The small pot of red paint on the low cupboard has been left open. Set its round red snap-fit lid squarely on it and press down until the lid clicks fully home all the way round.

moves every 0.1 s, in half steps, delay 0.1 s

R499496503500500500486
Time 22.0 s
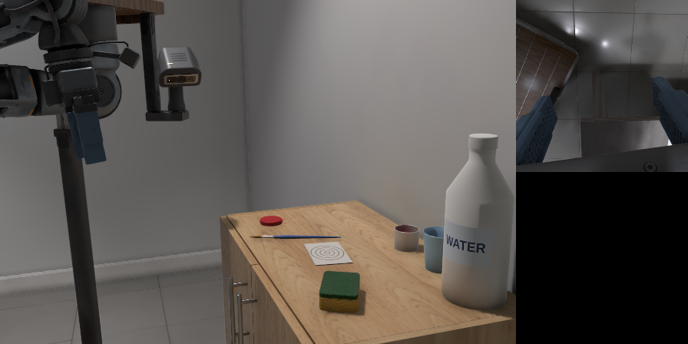C513 R434538444511599497543492410094e343507453

R509498512502496499500e504486499
R526502524505492496500e509472497
R543506542507486495500e524476485
R554508555509482495500e538494471
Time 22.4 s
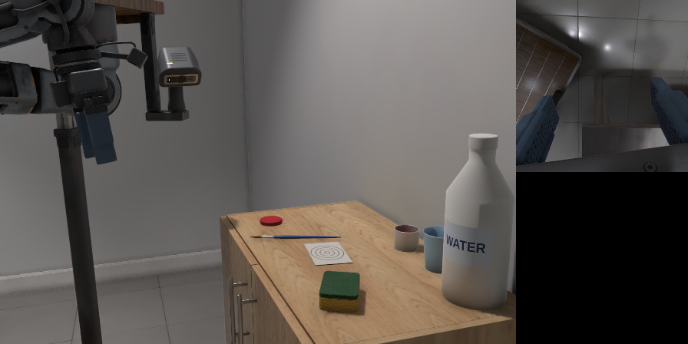C513 R438539448513599500547494412086e344504452

R561510567512482493500
R564514576512480493500
R563516583512480493500
R561516584512480493500
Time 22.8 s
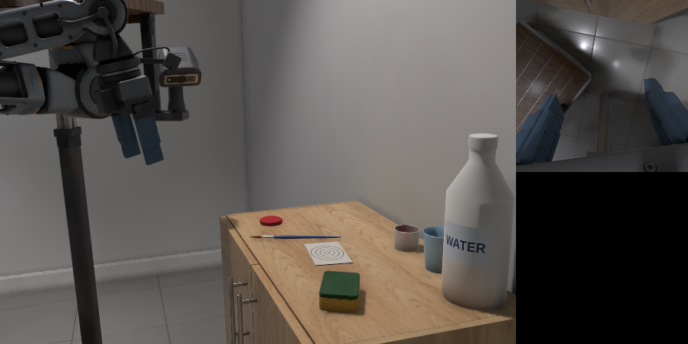C513 R453542463516598510560499420080e355504444

R559516585512480493500
R557518586512480491500
R555518586512480491500e581516470
R552518588512480493500
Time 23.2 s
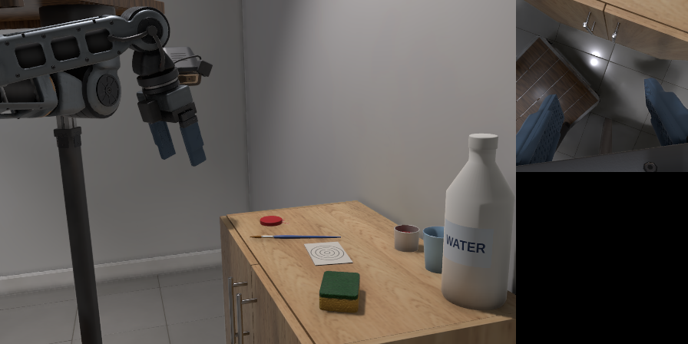C513 R466547481519596522571502430080e372508436

R552520588512480493500
R550522590512482493500
R548522591512482493500
R548522589512480491500
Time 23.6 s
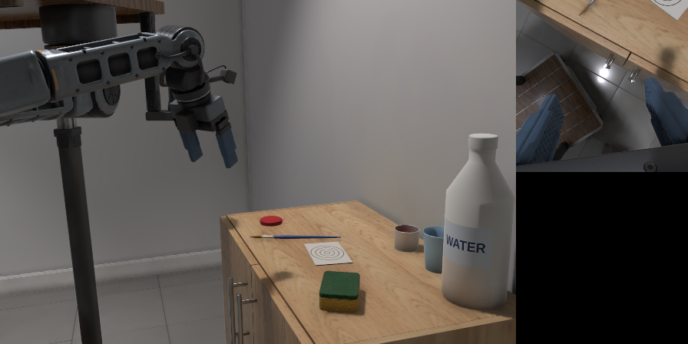C513 R478552501519592533581505441080e393513430

R547524587512480491500
R546524590512480493500
R544524590512480493500e600534510
R541526589512480493500e599534519
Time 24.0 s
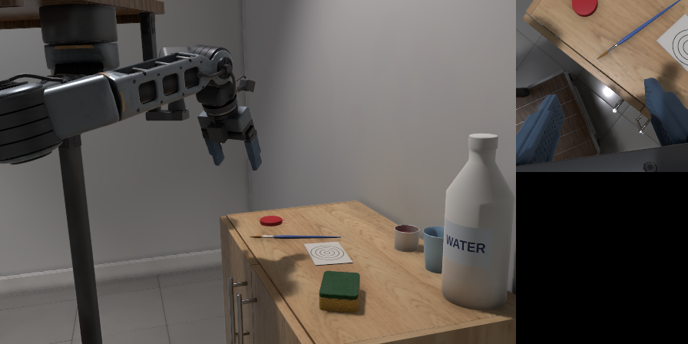C513 R489558520517588544589505455080e416520430

R541528589512480491500
R541530589512482491500
R539534588512482493500
R538536586512480493500
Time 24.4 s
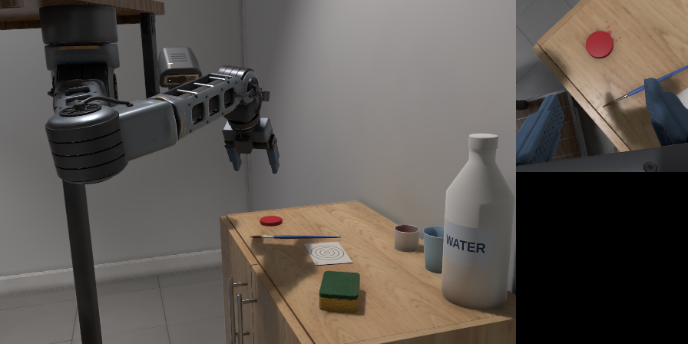C513 R498565540514583554595504470080e437529435

R534538579511482494500
R528540571511484494500e555562546
R521538556509486495500
R512534538507488495500
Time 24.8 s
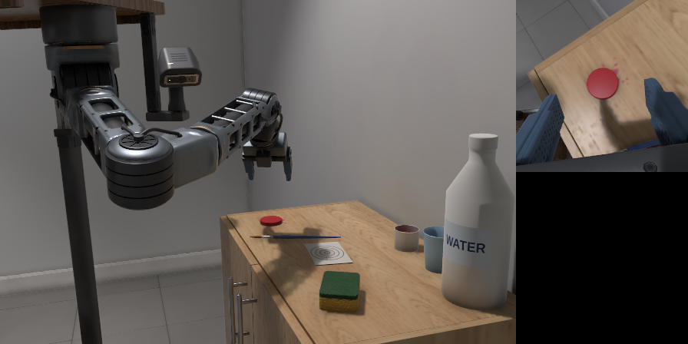C513 R506575557509577563599502484080e453542444

R505522519505494496500
R501508508
hold
hold
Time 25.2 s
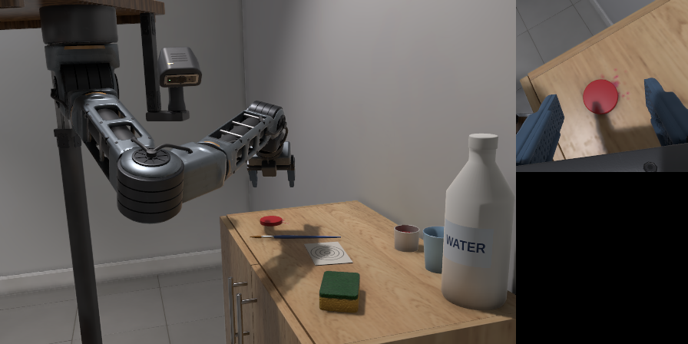C513 R507579561508575565599500488080e456549448

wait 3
R497494499
hold
hold
R497500503500498500492
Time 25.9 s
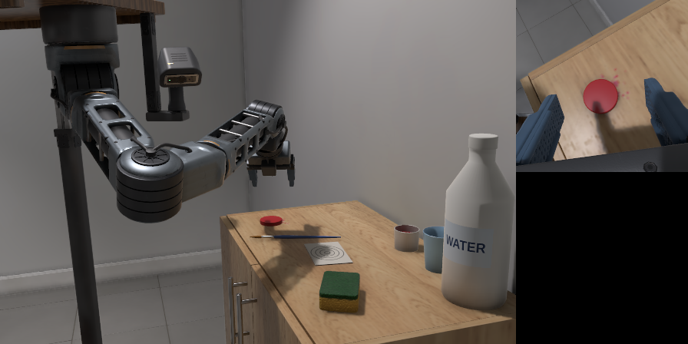C513 R507579561508575565599500487080e456548447

R494514517
R491530533
R490542538
R491548533
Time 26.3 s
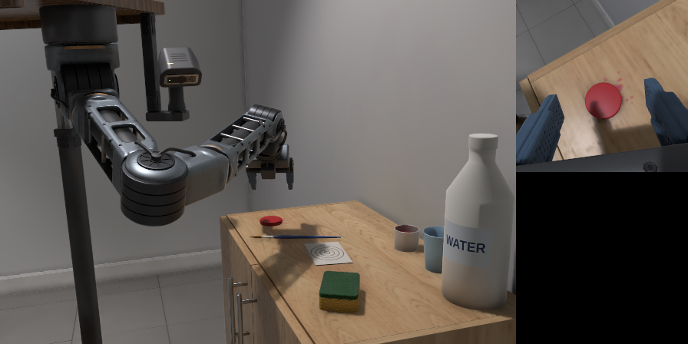C513 R506583564507575565599500488080e457551450

R494542524
R496530512e500514506
R499514503
hold
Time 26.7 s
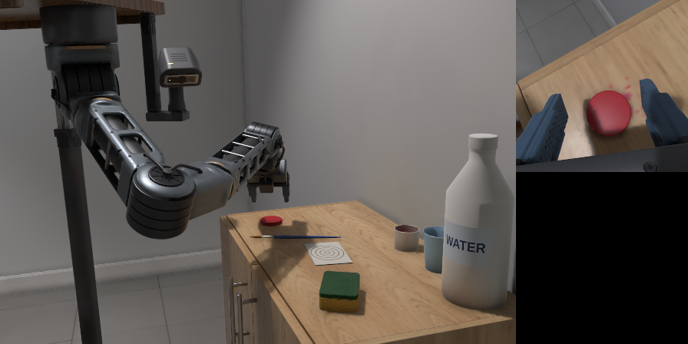C513 R505592570507575565599500488072e458557453

hold
R498506501500500500496
R499516503
R499524503
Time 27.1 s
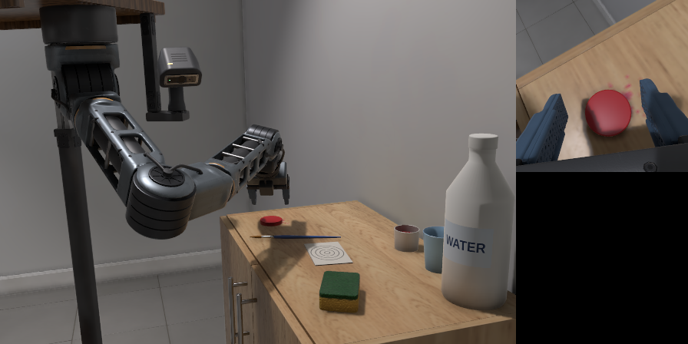C513 R505593570507575565599500488072e458557453

R498526501
R498526501
R498524501499502498500
R498518501
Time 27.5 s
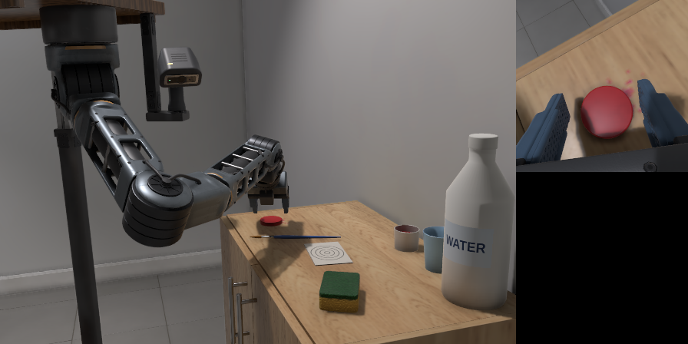C513 R505600570507575565599500488068e456561454

R498512501
R500510500
R498506501500500500484
hold
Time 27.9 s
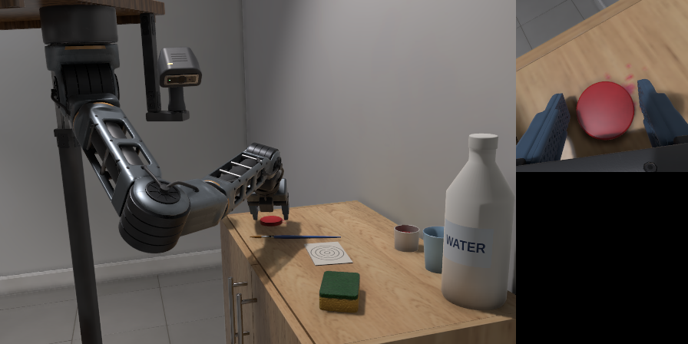C513 R505603570508575565599500488068e455564455

R498498501
R500498500
hold
hold
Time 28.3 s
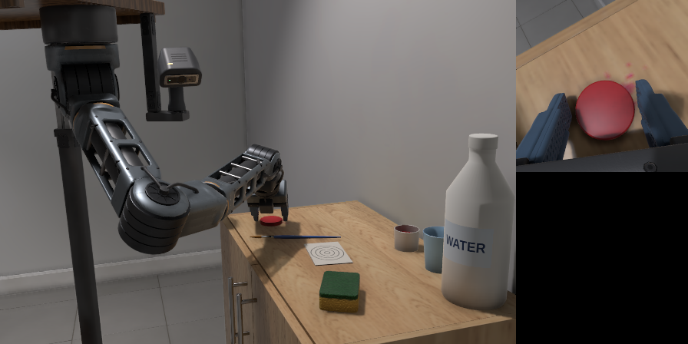C513 R505604570508575565599500488060e455564455

hold
hold
R498498501500500500494
hold
hold
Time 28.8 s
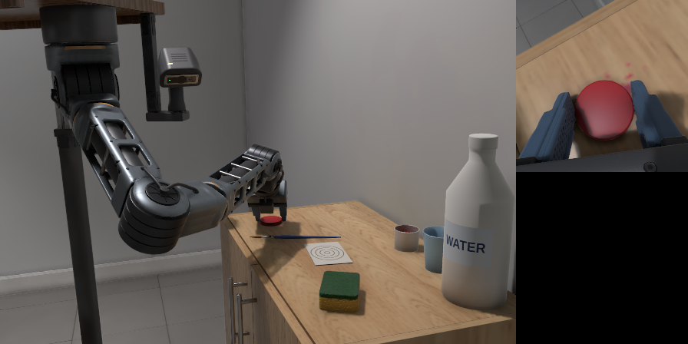C513 R505604570508575565599500488056e455564455

R499478498e509482495
R503458497
R513442489500508500500
R526434478500518500500
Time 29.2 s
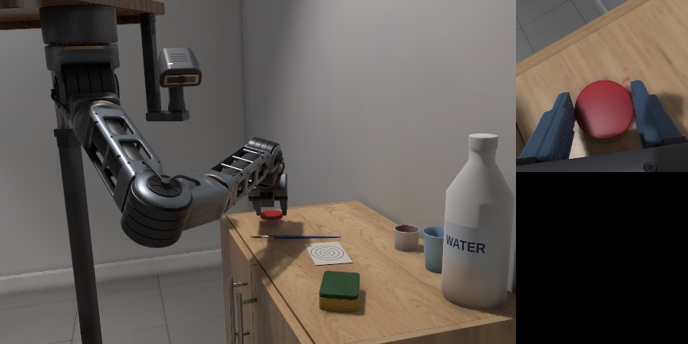C513 R506599569509576565599500487056e456561454

R544430463500522500500
R559432451500522500500e499460479
R568444441500522500500e496460478
R574456434500524500500e493468481
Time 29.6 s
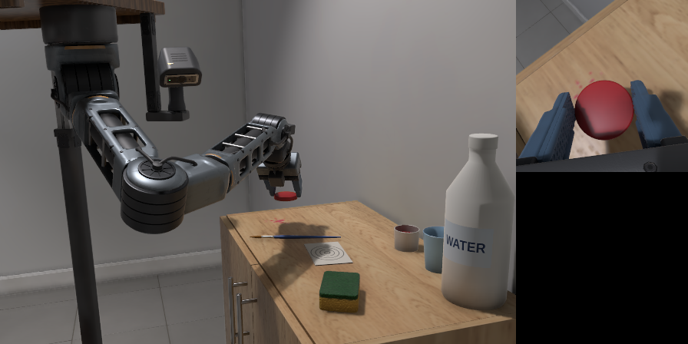C513 R517584560519576563596500471056e456554450

R577464431499524498500e493476486
R577472431499522498500e493480488
R579478430500522500500e499482492
R581482430500522500500e502484495
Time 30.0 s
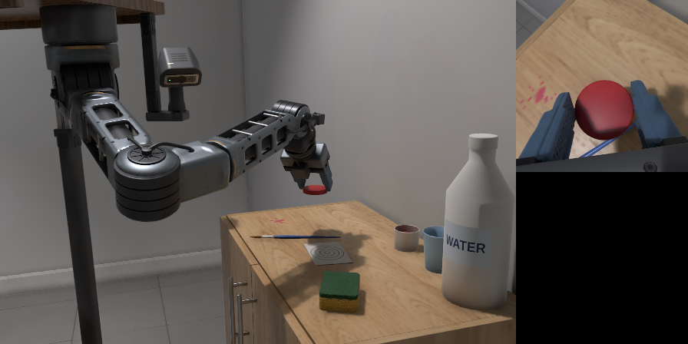C513 R534578544530576558589500454056e455548447

R581488430499522498500e504488499
R581492430499524498500e507492502
R580498428499524498500e510492503
R578502429500522500500e513496506
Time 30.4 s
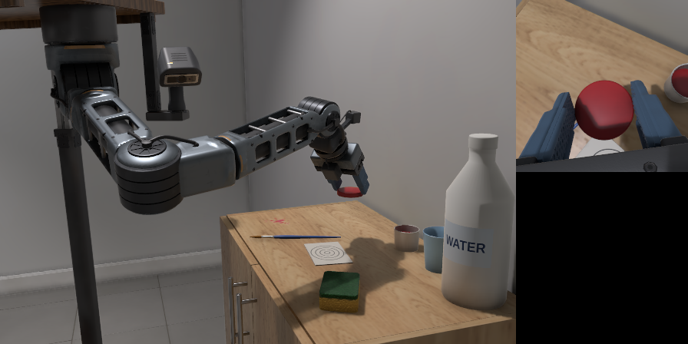C513 R552576528539576552580500440056e456545447

R572504435500520500500e515494507
R563506445499520498500
R548506457499516498500
R535508468499512498500
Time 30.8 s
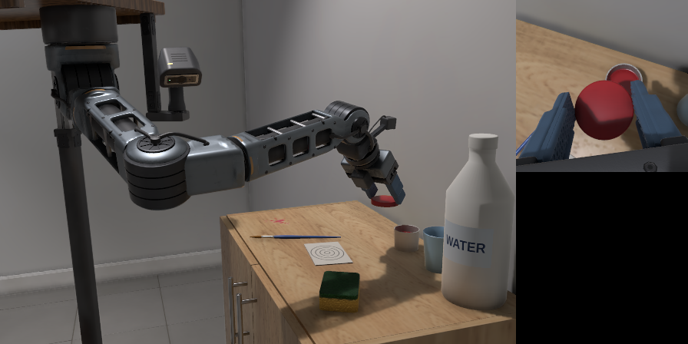C513 R567578514547575546570500428056e460543448

R519504482
R505498496500502500500
hold
hold
hold
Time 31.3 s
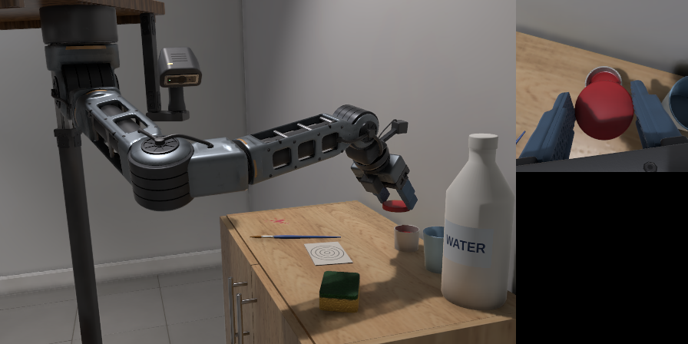C513 R571579511549575544567500426056e461544449

hold
hold
R497496503
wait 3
R510504511
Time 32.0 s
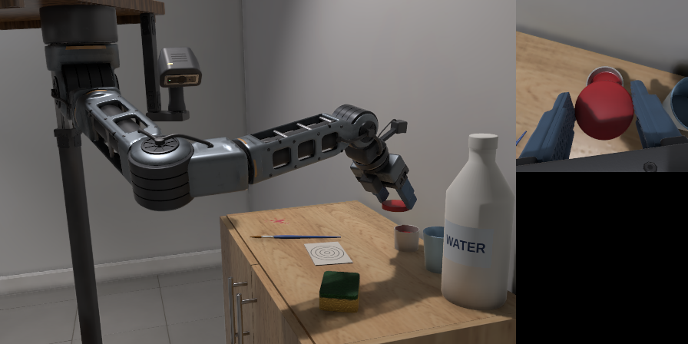C513 R571579511549575544567500426056e461544449

R520512520
R527520528e527504522
R529526528e528506524
R524532523e524512523
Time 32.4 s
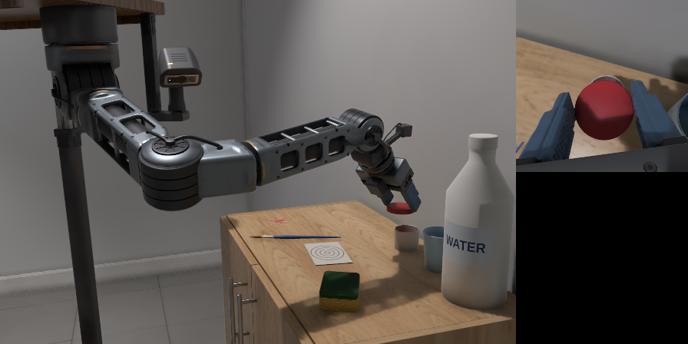C513 R575582515549575544567500426056e465545452

R514530516
R507524508
R502518506
R498510501
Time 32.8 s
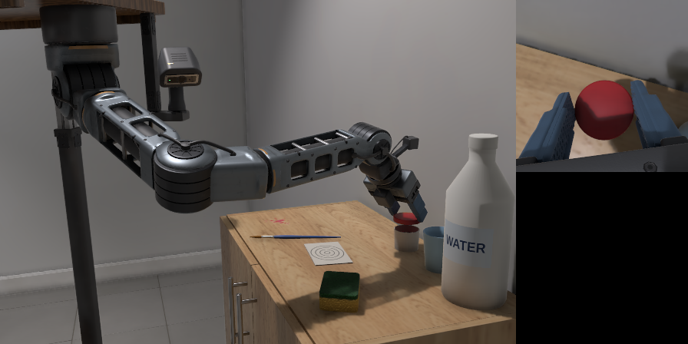C513 R579589518549575544567500426056e469548456

R498508501
R498506501
R498506501
R497506499
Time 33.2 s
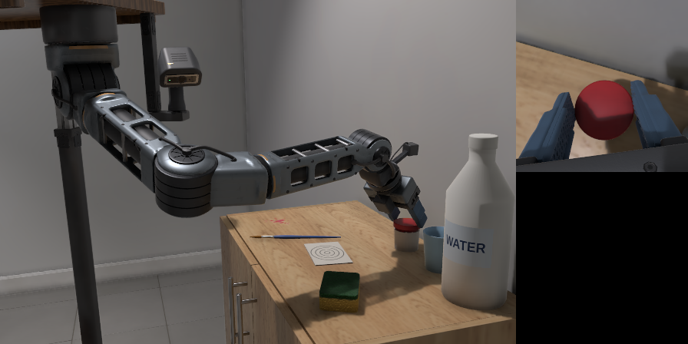C513 R579592518549575544567500426056e469550457

R498506501
R498506501
R498510501
R498512501
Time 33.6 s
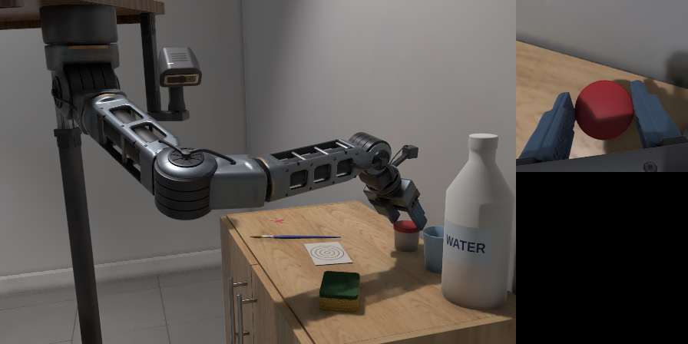C513 R579593518549575544567500426056e468551457

R498516501
hold
hold
R498508501
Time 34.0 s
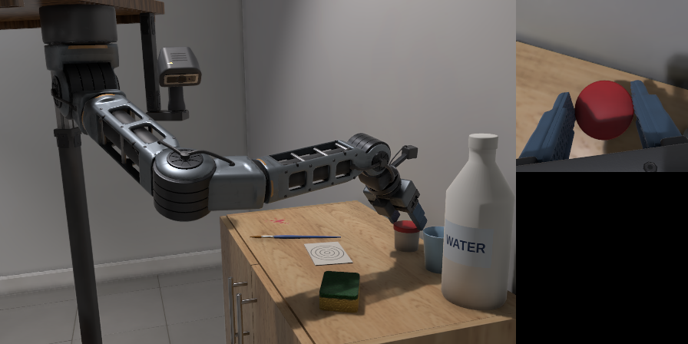C513 R579593518550574545567500426056e468551457

R498498501e504490499
R498492501
R498488501
R498488501
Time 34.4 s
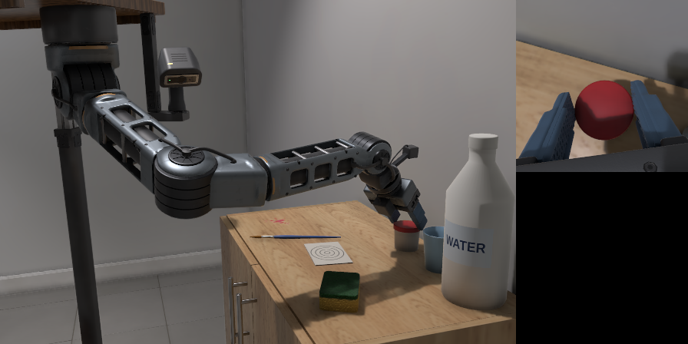C513 R579593518549575544567500426056e468550457

hold
hold
hold
R498500501
R498504501
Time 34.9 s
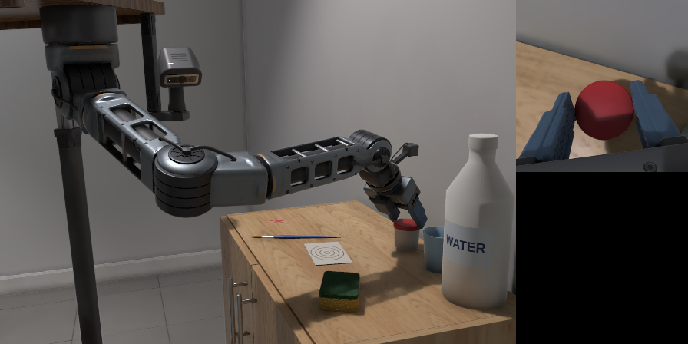C513 R579592518549575544567500426056e468549457

hold
R498500501500500500518
hold
hold
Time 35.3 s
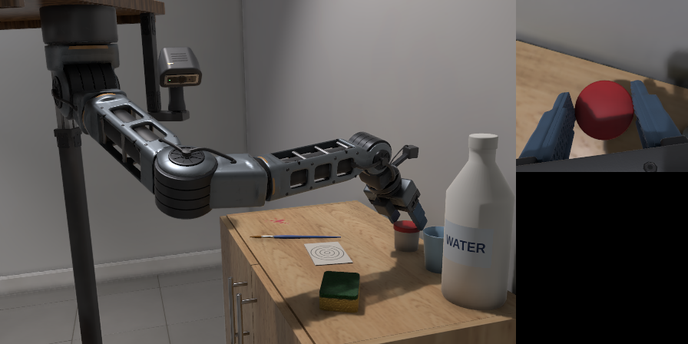C513 R579593518549575544567500426056e468550457

hold
hold
hold
R498494501
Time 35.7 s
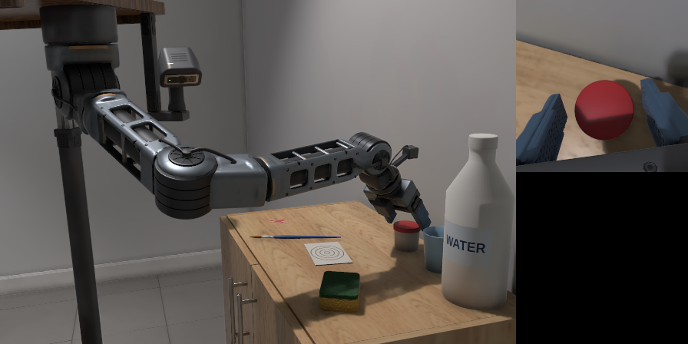C513 R579594518549575544567500426074e468550457

R496480500
R492464495500500500520
R485448488e491474482
R479436484e487466475
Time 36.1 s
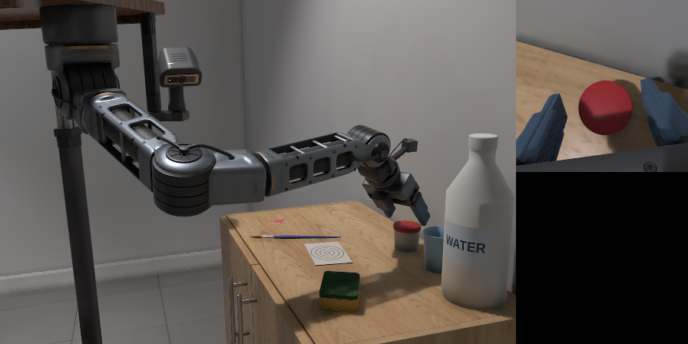C513 R578589517549576544567500426074e468549456

R472434476e479468472
R469438473e475474473
R469450475e474480476
R476464481500500500500
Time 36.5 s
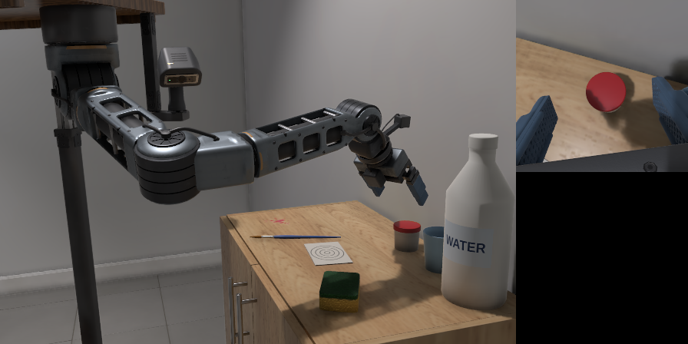C513 R572575512549575544567500426094e463542450

R488480490
R495492498
hold
hold
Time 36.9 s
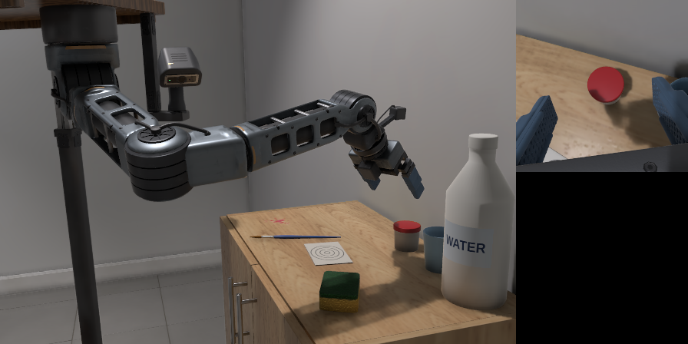C513 R570572510549576544567500426094e461540448

hold
hold
hold
hold
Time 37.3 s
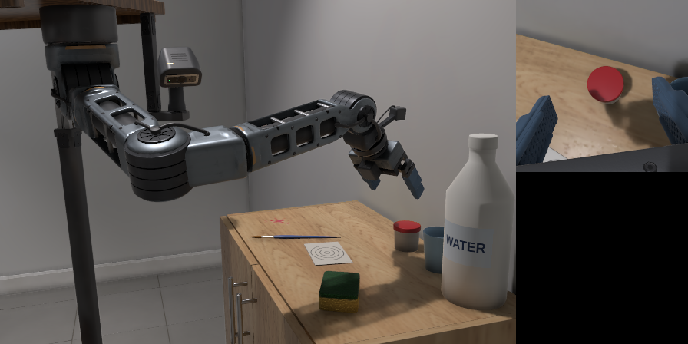C513 R570572510549576544567500426094e461540448

hold
hold
hold
hold
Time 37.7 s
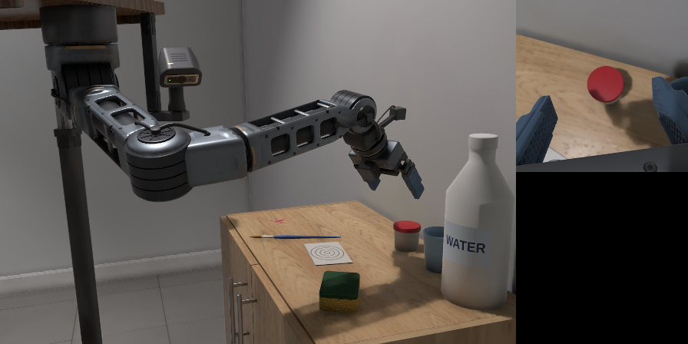C513 R570572510549576544567500426094e461540448

done
